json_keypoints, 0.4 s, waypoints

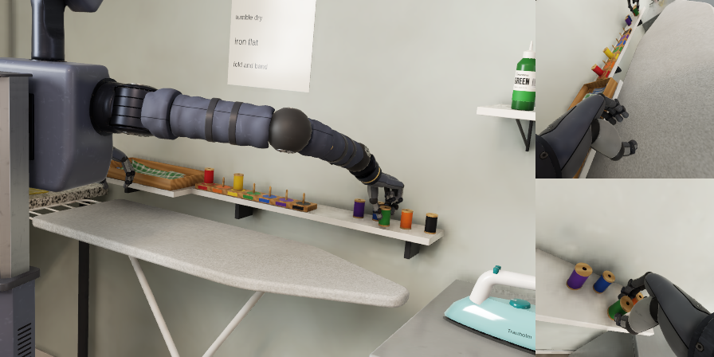R 559 -685 1011, 24 -13 -96, 85 -45 27, 24, tips 15 27 125, 24 66 125, 6 66 125, -10 40 59, -21 41 54. L 508 133 982, 5 -7 -100, -49 87 -9, 45, tips 15 -17 124, 21 -77 125, 4 -76 126, -13 -78 122, -28 -79 109. Base. Camera -1102 -988 1403, 92 35 -19, 37 -93 7
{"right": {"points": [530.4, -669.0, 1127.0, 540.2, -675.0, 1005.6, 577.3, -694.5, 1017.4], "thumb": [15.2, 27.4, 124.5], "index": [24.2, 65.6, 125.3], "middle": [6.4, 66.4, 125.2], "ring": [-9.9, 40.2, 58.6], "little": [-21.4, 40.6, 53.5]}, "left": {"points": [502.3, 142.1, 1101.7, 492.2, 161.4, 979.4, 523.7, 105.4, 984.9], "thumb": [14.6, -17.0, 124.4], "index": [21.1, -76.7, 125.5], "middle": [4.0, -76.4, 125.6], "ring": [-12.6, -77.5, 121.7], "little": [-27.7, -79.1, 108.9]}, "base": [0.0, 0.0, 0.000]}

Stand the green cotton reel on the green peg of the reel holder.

{"right": {"points": [528.6, -669.1, 1162.0, 544.8, -678.4, 1042.6, 569.2, -691.3, 1050.4], "thumb": [17.0, 42.4, 120.5], "index": [22.9, 58.6, 123.0], "middle": [6.2, 59.6, 123.1], "ring": [-9.6, 41.3, 57.1], "little": [-21.4, 41.8, 51.6]}, "left": {"points": [502.2, 142.3, 1101.7, 492.0, 161.7, 979.4, 523.7, 105.4, 985.0], "thumb": [14.8, -17.2, 124.4], "index": [21.0, -76.2, 125.5], "middle": [4.1, -76.2, 125.5], "ring": [-12.6, -77.6, 121.7], "little": [-27.6, -78.7, 108.9]}}
